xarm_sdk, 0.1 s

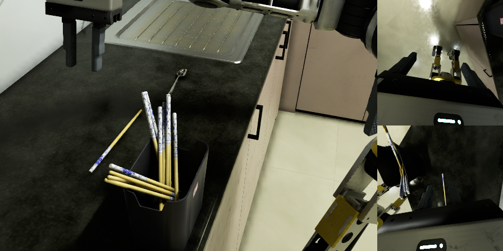R 582 -303 249, 17 13 -98, 75 -66 4, 35. L 341 151 295, 0 0 -100, 0 -100 0, 110. Camera 732 363 596, -38 -72 -59, -89 46 1
right.set_servo_cartesian([581.9, -303.1, 248.6, 177.4, -12.0, 49.0])
right.set_gripper_position(270)
left.set_servo_cartesian([340.8, 150.8, 295.3, -180.0, -0.1, 0.0])
left.set_gripper_position(850)

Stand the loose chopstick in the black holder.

right.set_servo_cartesian([583.0, -312.0, 199.6, 178.6, -7.6, 46.7])
left.set_servo_cartesian([340.9, 150.8, 295.1, -180.0, 0.0, 0.0])
